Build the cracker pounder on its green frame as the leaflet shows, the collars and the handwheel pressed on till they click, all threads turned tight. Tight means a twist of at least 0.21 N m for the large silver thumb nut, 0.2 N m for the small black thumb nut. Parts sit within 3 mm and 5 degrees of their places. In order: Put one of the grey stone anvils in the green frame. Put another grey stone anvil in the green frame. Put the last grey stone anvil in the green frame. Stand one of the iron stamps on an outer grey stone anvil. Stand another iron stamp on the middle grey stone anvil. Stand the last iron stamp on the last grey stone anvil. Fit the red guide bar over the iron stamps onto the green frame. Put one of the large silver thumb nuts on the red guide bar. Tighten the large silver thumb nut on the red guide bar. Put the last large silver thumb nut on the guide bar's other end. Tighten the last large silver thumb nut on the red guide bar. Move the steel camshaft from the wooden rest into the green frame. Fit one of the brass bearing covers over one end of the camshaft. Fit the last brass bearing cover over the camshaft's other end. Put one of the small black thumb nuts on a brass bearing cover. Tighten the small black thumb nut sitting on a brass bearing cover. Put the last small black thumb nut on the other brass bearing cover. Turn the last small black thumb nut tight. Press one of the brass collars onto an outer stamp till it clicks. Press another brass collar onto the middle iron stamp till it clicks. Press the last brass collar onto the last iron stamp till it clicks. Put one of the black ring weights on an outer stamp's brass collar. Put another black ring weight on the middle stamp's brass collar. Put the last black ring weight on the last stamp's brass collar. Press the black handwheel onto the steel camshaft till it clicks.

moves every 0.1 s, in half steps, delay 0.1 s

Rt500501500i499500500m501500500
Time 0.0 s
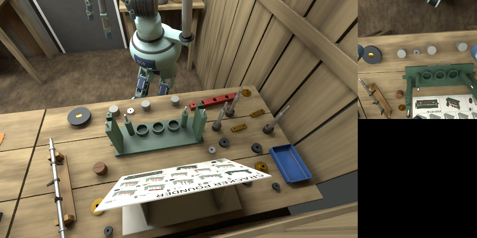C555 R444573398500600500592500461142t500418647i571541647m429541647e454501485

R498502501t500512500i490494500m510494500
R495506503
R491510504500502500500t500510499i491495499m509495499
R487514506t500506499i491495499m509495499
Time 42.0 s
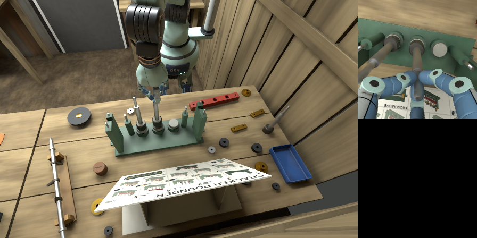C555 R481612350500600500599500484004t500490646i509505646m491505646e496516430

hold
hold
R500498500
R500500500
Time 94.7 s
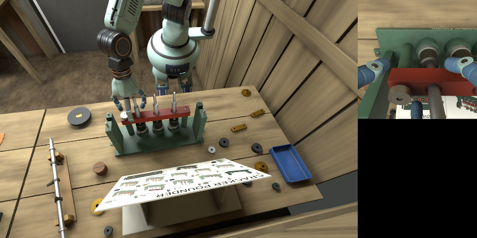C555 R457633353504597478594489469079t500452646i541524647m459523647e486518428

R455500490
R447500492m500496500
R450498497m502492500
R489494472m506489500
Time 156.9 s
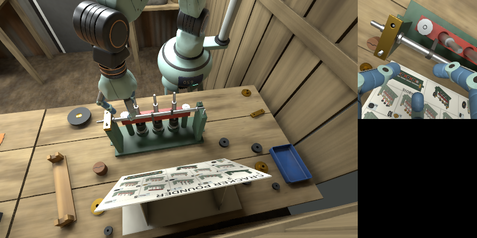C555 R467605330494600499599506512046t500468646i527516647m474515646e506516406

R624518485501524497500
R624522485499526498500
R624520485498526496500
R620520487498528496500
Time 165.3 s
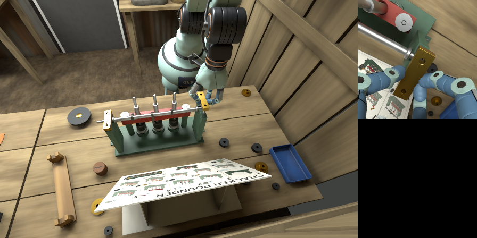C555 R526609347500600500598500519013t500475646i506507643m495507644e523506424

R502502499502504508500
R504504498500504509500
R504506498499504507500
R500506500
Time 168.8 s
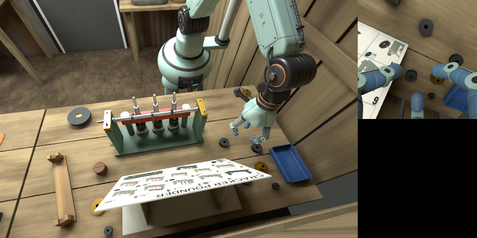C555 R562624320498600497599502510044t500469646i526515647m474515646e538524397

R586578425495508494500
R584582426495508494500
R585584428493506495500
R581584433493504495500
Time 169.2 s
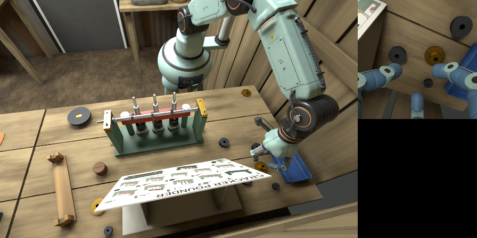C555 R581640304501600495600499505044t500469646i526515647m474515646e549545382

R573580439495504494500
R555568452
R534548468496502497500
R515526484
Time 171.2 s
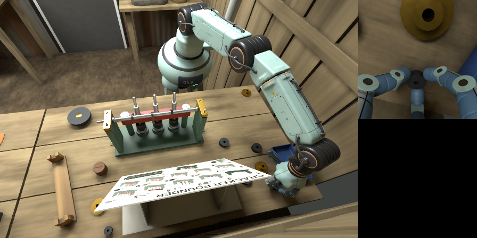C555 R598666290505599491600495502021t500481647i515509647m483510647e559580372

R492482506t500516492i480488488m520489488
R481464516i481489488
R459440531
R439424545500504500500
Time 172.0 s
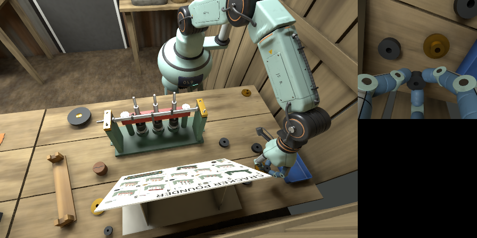C555 R581645302505599489600495497019t500483646i514507646m484509646e548544382

R412424562503516501500
R410428563503516501500
R409432564503516501500
R407436565503516501500
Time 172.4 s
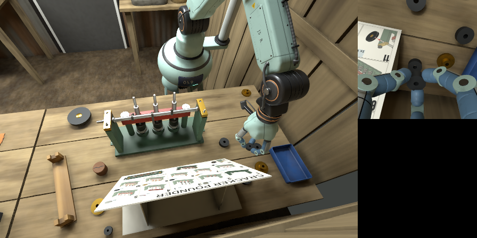C555 R562628316504599489599494486019t500483646i514507646m484509646e536524396

R404440564503516501500
R400444565501516502500
R404452564501514502500i481491489m520488488
R411458560503510501500
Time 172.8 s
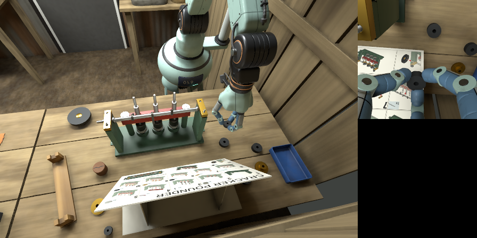C555 R538614332503599488596494473019t500483646i514508646m484509646e525509417

R429474545504508503500
R454492529
R477500513
hold
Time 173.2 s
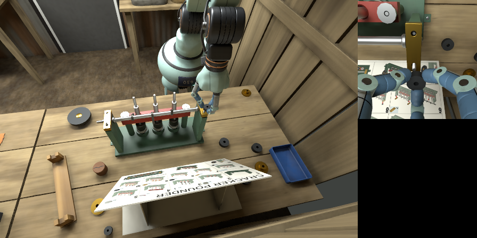C555 R526609341502599489595495468019t500483646i514508646m484509646e523506425

hold
hold
hold
R502502499503500501500
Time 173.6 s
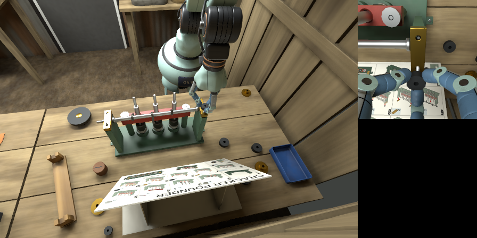C555 R525609341501599489595495468019t500483646i514508646m484509646e523506425

R504504500
R503506501503500501500
R500508500
R500508500
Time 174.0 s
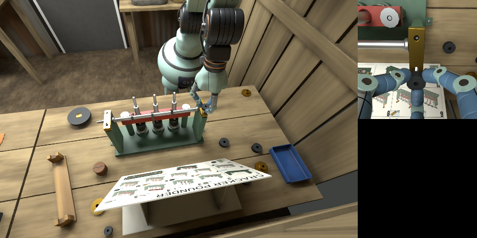C555 R525610341501600491595497468019t500483646i513508646m484509646e523506424

R500508500
R500508500
R500508500
R500508500
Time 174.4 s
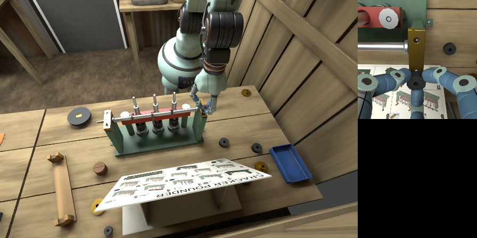C555 R525612341501600491595497468019t500483646i513508646m484509646e523507422

R500508500
R500508500
R499506498
hold
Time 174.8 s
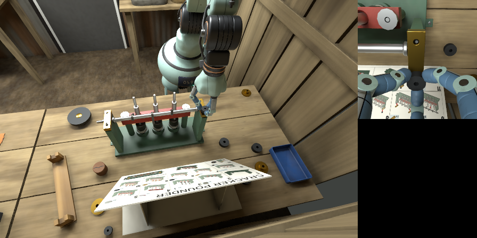C555 R525613341501600491595497468019t500483646i514508646m484509646e523507422

hold
R499500498
hold
hold
hold
R500500500
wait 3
R499504498500506500500t500510495i486494493m515492492
R499506498500512500500t500503499i496498498m505498498
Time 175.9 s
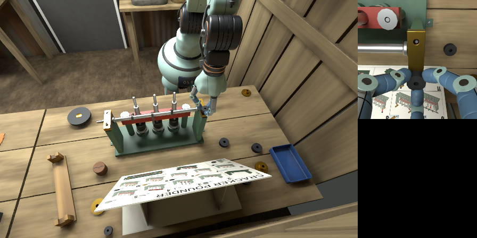C555 R525613341501600491594497467019t500483646i514508646m484509646e523507422

R499506498500514500500t500499500i501501500m499500500
R497506499500512500500t500497500i502501500m497501500
R496504502502498499500t500495500i505503500m495502500
R495502507501484497500t500481500i517510500m483509500
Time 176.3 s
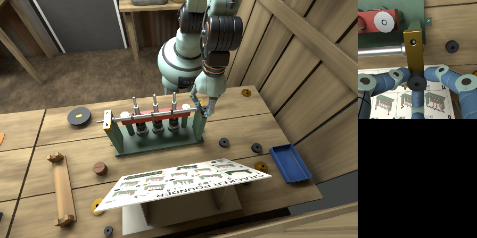C555 R525614341500600492592497461026t500479646i517510646m481511646e523507422

R494506520491486495500t500473500i527516499m475513500
R494510534480494496500i521512500m481510500
R496508533479498497500t500489500i511506500
R495506527481500498500m497502500
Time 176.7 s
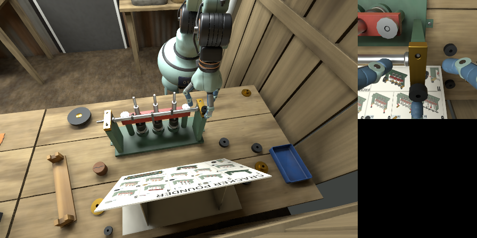C555 R524616347504598481594490469078t500453646i541524647m459523646e522504430

R481504520
R469502519
R474502528
R487502537m505495500
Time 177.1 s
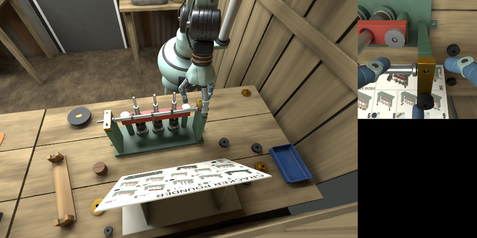C555 R519616351504597476594488469084t500452647i542524647m453527647e522503436

R507502539500500500500m507496500
R525502530m509498500
R537500513m508499500
R540500492m505502500
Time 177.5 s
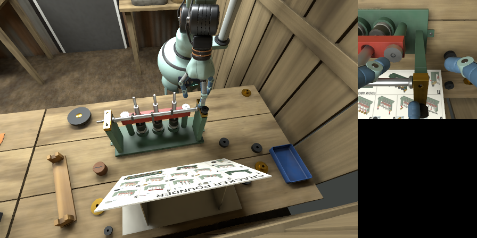C555 R522616357504597476594488468078t500452647i542524647m459518646e522502440

R529500473m502505500
R512498461m499506500
R492500460m495506501
R474500468m491504501
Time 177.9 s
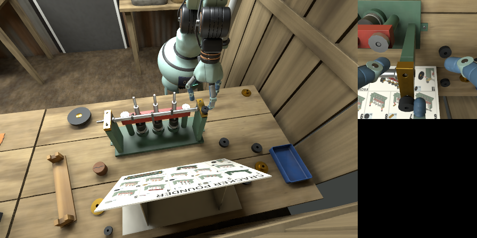C555 R526616351504597476594488469075t500452647i542524647m468525646e522503435

R464500486m491503501
R461500506m489496500
R470502525m494492500
R485502538m499490500
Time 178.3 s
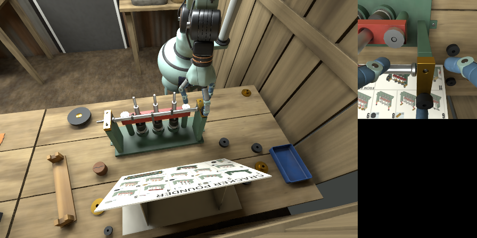C555 R520616350505597476594488469086t500452647i542524647m454532646e522503434

R506502541m505491500
R524500533m509494500
R535500512m511495500
R539500494m514503500
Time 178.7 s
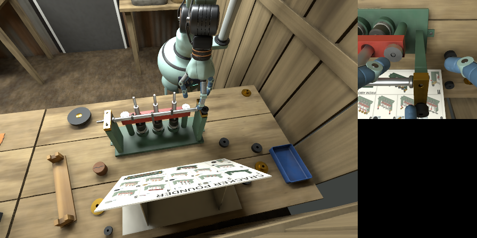C555 R522616357504597476594488468083t500452647i542524647m449515646e522502440

R532502474m510509501
R517502461m504512501
R494502459m495510502
R475502466m490508502
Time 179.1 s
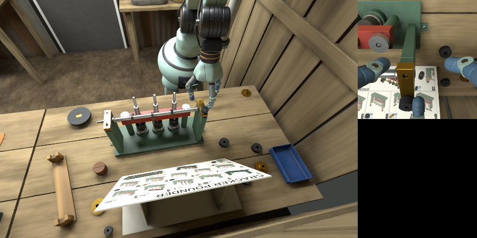C555 R526616351504597476594488469073t500452647i542524647m470524645e522503436

R464502486m489506502
R461502506m486498502
R469502524m491492501
R485502538m497488500
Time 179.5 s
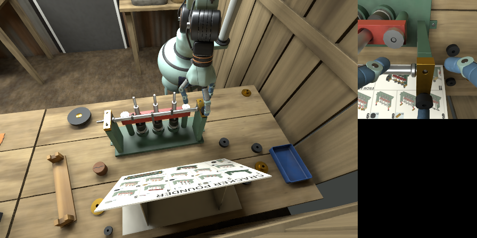C555 R519617351505597476594488469087t500452647i542524647m451534647e522503435

R506500539m505491500
R524500533m510492500
R536502514m512494500
R540502496m514499500
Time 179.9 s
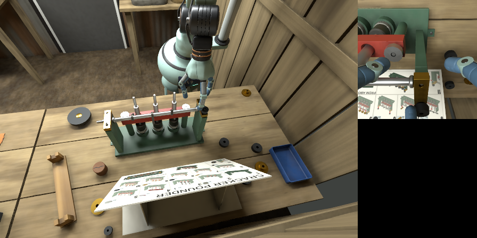C555 R521617356504597476594488468085t500452647i542524647m447516646e522502440

R533502476m514506500
R519500460m507513501
R495502458m498515503
R478504464m488516504
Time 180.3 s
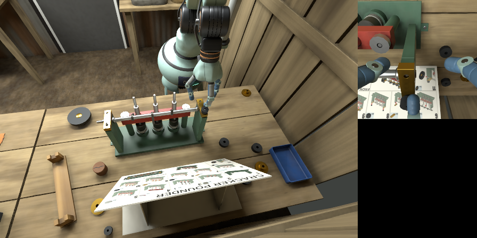C555 R527616352504597475594488468067t500452647i542524647m475513642e522502438

R466506481m480515505
R461506497m472511506
R468506516m466506505
R479508526m463498504
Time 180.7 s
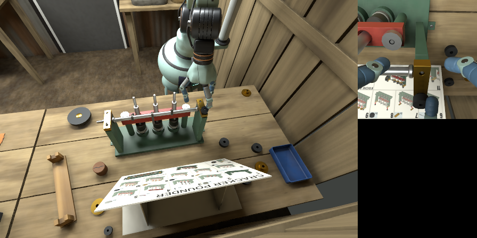C555 R521616351505597476595488471076t500452647i542524647m480538643e522503435

R497506526m464493503
R514504520m468488502
R527502505m473485500
R530500488m479486499
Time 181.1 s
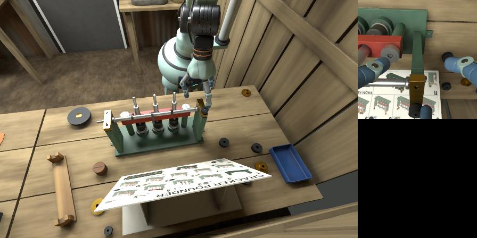C555 R523617357505597476595488471086t500452647i542524647m457537647e522502440

R522500467m484489499
R508498456m487492499
R489498459m490492499
R476500469m500494499
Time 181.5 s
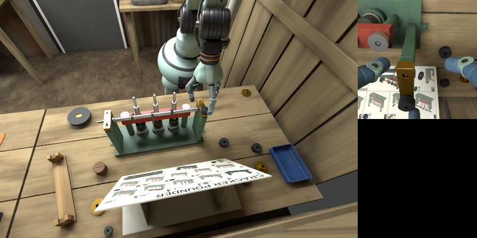C555 R527617351504597476595488470090t500452647i542524647m442524646e522503436

R483502477m513500500
R496502482m515501501
R502502490m512502501
Rm507501500
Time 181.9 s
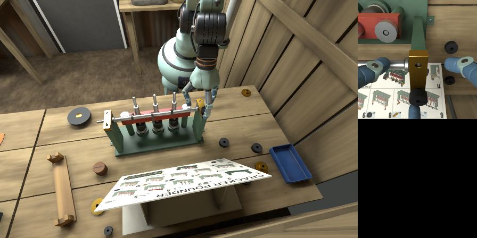C555 R524617346505597477594488469082t500452647i542524647m455523647e522504431

hold
hold
R499498507
R496496515
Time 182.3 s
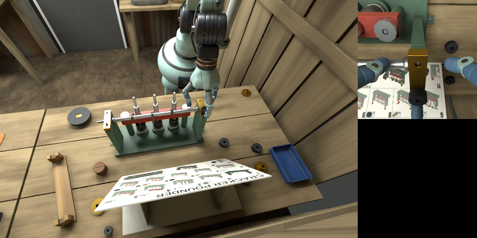C555 R524617346504597476594488469080t500452647i542524647m458524646e522504431

R484498517
R471500518m501500500
R475502527
R488502539m505497500
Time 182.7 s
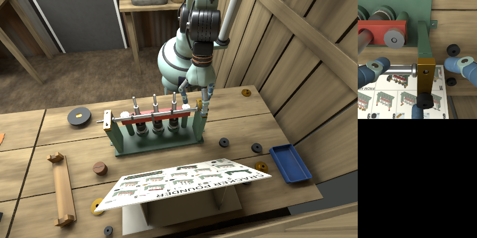C555 R520617350505597476594488469083t500452647i542524647m454527647e522503434

R507502539m508496500
R524502533m510498500
R536502514m509500500
R540500492
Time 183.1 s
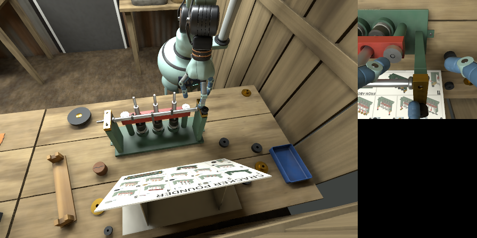C555 R523617357504597476594488468077t500452647i542524647m461521646e522502440

R529500473m501503500
R512500461m498504500
R491500462m495504501
R473500471m492502501
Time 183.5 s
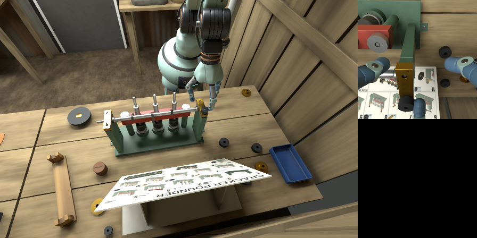C555 R526617351504597476594488469076t500452647i542524647m467526646e522503435

R454500491m491502501
R449500504m493498500
R485496483m498493500
R529492455m501492500
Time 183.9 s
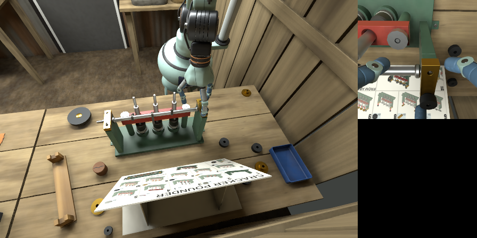C555 R519617349505597476594488469083t500452647i542524647m456530647e522503434

R554498479500502500500m501495500
R556506520m502497500
R525506543m502499500
R489504541
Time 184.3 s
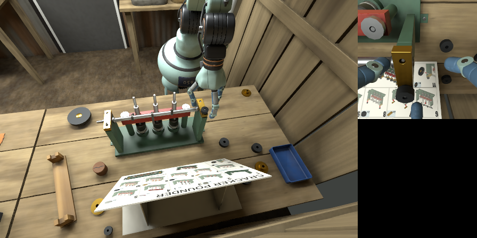C555 R529617348504597476594488468081t500452647i542524647m457524647e523504431

R466502516
R459500493
R453500494m502495500
R454498497m502490500
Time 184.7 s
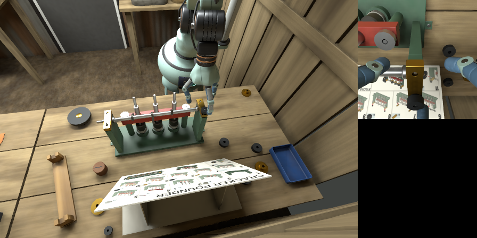C555 R522617350505597476594488469086t500452647i542524647m455535647e522503434

R490494474m506488499
R532492451m506488499
R558498477m501496500
R556504520m499501500
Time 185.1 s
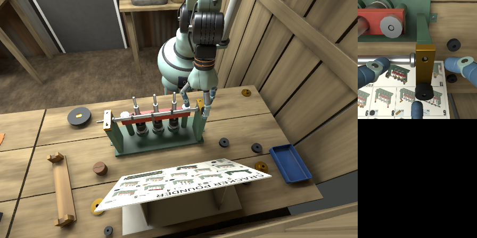C555 R524616344505597477594488468078t500452647i542524647m460521646e522504430

R523506544
R489504541m499502500
R467502514
R459500493
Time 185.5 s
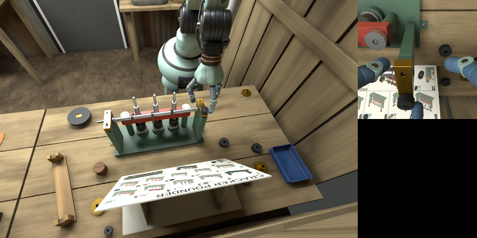C555 R527617351505597476594488469081t500452647i542524647m459527646e522503435

R455500493m500496500
R454498496
R488494475m503486501
R529492453m507485500
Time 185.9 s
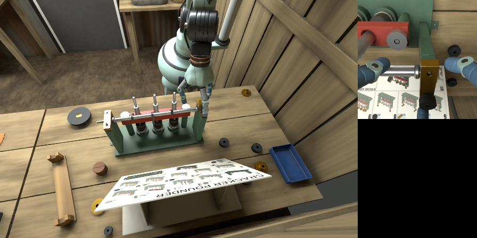C555 R519617349505597476594488469084t500452647i542524647m456531646e522503434

R555498476m501494500
R556504520m499499500
R525504543
R489504541
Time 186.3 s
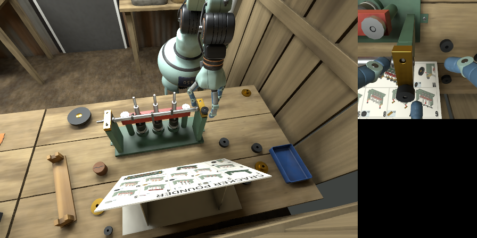C555 R529617349504597476594488468079t500452647i542524647m459523647e523503434

R465504515m500501500
R459500493
R455500493m501495500
R454500496
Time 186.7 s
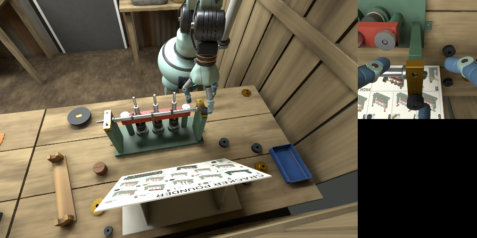C555 R522617350505597476595488470084t500452647i542524647m464541645e522503435

R479496475m495483501
R507494455m495474501
R522500472m499480500
R526504499m499495500
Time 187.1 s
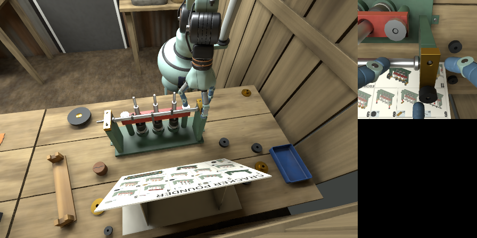C555 R522617344505597477594488469079t500452647i542524647m458521646e522504430

R516502510m500502500
R504500505
Rm500503500
hold
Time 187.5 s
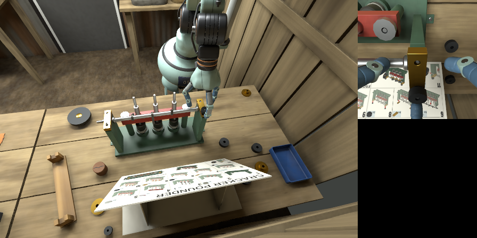C555 R524617346505597476594488468079t500452647i542524647m459523646e522504431

Rt500505500i495498500m505498500
Rm504498500
R500498500502500499500t500505500i496498500m504498500
R501494497514500502500t500505500i496497500m504498500
